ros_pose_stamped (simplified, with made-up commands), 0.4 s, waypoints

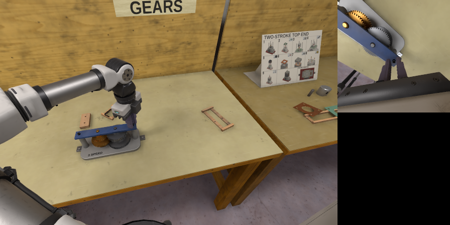R 693 -63 104, 0 0 -100, 69 -73 1, 15. Base. Camera 247 -32 556, 67 -28 -68, -39 -92 0
pose: {position: {x: 0.6926, y: -0.0626, z: 0.1040}, orientation: {x: 0.929, y: 0.369, z: 0.002, w: 0.002}}
gripper: {position: 0.0153}
base: {forward: 0.0000, left: 0.0000, turn_left: 0.000}

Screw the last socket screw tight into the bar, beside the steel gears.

pose: {position: {x: 0.6926, y: -0.0631, z: 0.1037}, orientation: {x: 0.672, y: 0.741, z: 0.002, w: 0.002}}
